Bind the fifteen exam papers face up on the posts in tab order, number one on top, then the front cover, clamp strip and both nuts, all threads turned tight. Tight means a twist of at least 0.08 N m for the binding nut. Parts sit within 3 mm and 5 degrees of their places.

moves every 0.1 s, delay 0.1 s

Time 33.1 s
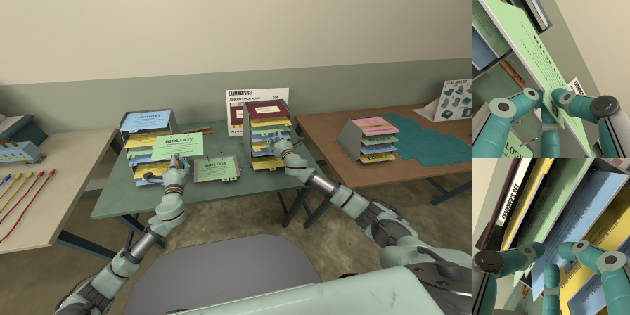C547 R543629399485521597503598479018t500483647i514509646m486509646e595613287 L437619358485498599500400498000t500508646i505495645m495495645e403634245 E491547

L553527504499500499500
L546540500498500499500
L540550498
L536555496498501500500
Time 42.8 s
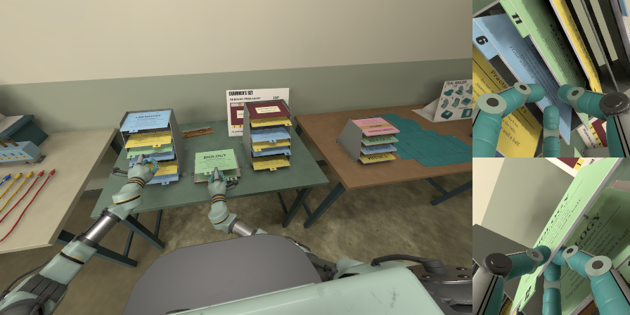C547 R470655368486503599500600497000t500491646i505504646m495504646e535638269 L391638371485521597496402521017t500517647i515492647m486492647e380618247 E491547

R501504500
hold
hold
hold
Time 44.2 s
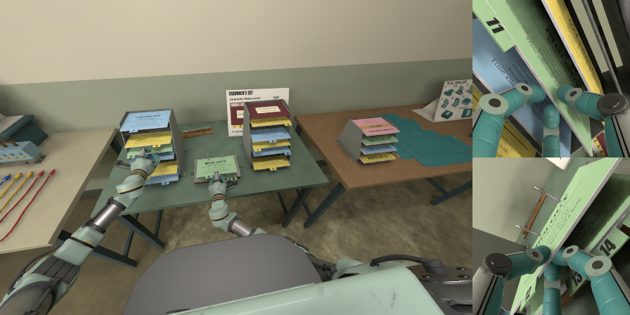C547 R470665369486520597503598480000t500491646i505504646m495504646e533638269 L389638382485521597497402521012t500514647i512493647m488493647e383617256 E491547

R501501498t500499500i501500500m499500500 L503497492506500501500t500495500i495503500m505503500
R502499495t500498500i502501500m498501500 L504497485511500502500t500500499i494503499m506503499
R504498493t500497500i502501499m498501499 L504496480514500502500t500498499i497502498m503502498
R504498493 L504497481511500502500t500486492i483510488m516510488e519522480
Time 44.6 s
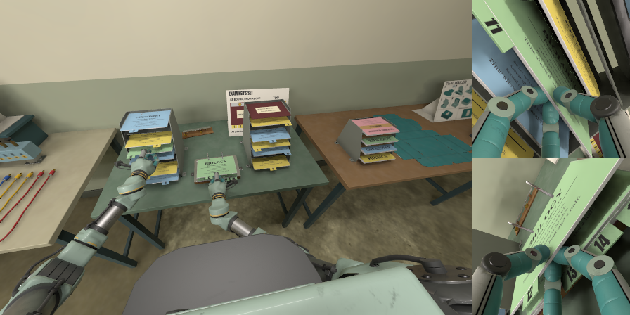C547 R470666368486526596504597474004t500489647i507506647m493506647e533638269 L390638381485516598497401516005t500511648i508494648m492494648e386620254 E491547

Rm499500499 Lt500474484i472517475m528517475e505508490
Lt500468477i465521464m535521464e492494500
Rt500501500i501500500 Lt500470478e486488505
R503498493t500496500i506502501m495502501 L501498490503499501500e489493497
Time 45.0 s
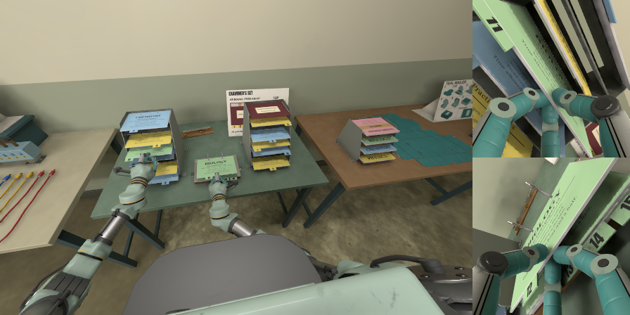C547 R470666367486526596504597474006t500487646i508507646m492507646e533639268 L390637376485507599499400506000t500509646i505496646m495496645e389624249 E491547

R507497482m494502501 L504496476507499501500m533521466
R515494475 L508496458508500501500
R523491474i503500500 L511495445
R534488484 L512494438504500501500
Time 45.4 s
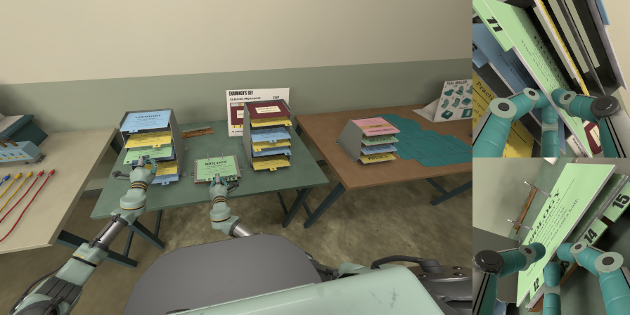C547 R472665363486526595504596474016t500484646i513509647m487509646e536640263 L391637370484502599499400502000t500509646i505496645m495495645e386624244 E491547

R543486496501500501500 L513495437
R552485509502500501500 L521496446
R557484517 L529496458
R561484521503500500500 L543497475
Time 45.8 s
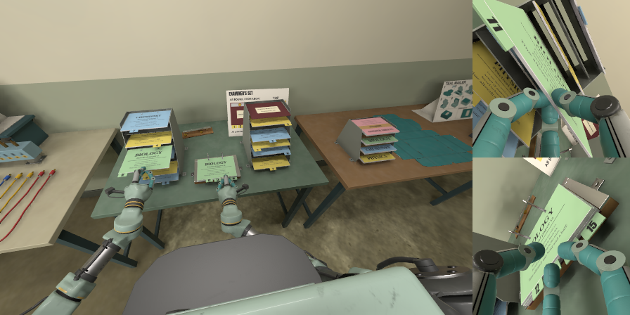C547 R483662360486526596504597475017t500484646i514508647m486509646e547642261 L395636352484499599500400499000t500509646i505496645m495495645e384626228 E491547

R562483523 L554498490
R562483523503500500500 L562499501
R562483523 L566498507
R562485523502499501500 L568498510
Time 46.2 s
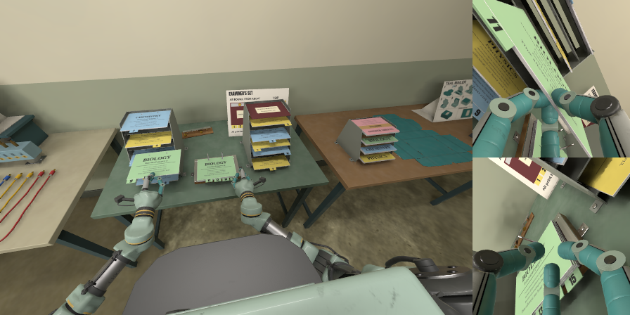C547 R502657367486523596504597477017t500484646i514508647m486509646e563639263 L409636346484499599500400499000t500509646i505496645m495495645e390630224 E491547

R562489523 L568498510
R562493524 L568498510
R561498525501500500500 L568498510
R560501525 L567501510
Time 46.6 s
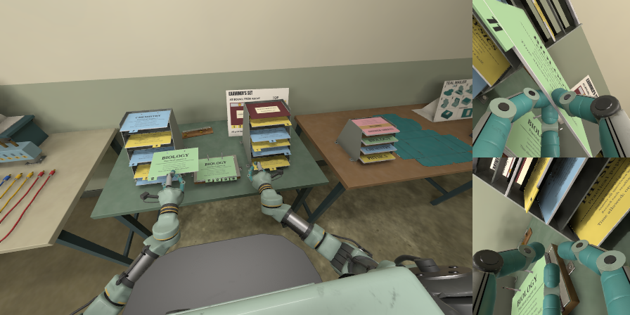C547 R521653374485522596503598479017t500484646i515508647m486509646e578634266 L430636349484499599500400498000t500509646i505496645m495495645e404637230 E491547

R556503524 L565505511
R548502521 L561513512499501500500
R537502516 L557522514498501499500
R523501510 L552529514497501499500
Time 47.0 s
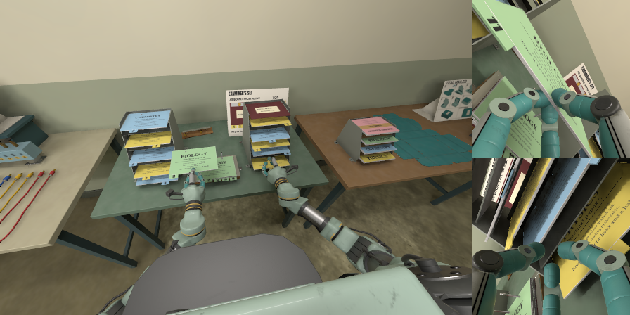C547 R539654382485521597503598479017t500484646i515508647m486509646e588628269 L450638353484499599500400499000t500509646i505496645m495496645e421642236 E491547

R512500504 L547534515497500499500e539499524
L539531512497500500500e530497524
L529525510498500500500e519496523
L518515506e510496517
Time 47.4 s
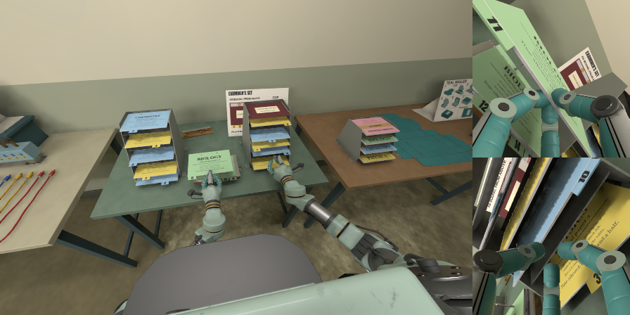C547 R545655385485521597503598479017t500484646i515508647m486509646e590626269 L466648358484502599499400502000t500509646i505496645m495495645e434642242 E491547

hold
hold
hold
L499499499
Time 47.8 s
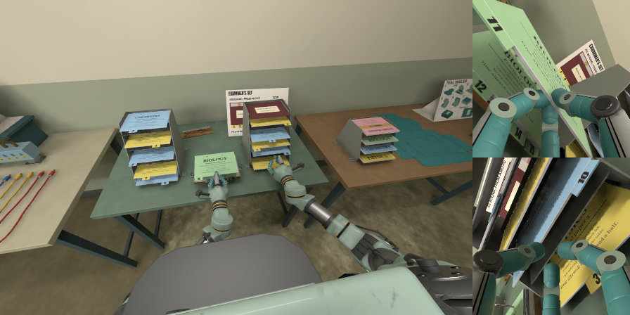C547 R545655385485521597503598479017t500484646i515508647m486509646e590626269 L471652359485503599499400503000t500509646i505496645m495495645e436641246 E491547

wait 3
R498498499 L498499499
L497499498
R497497499
hold
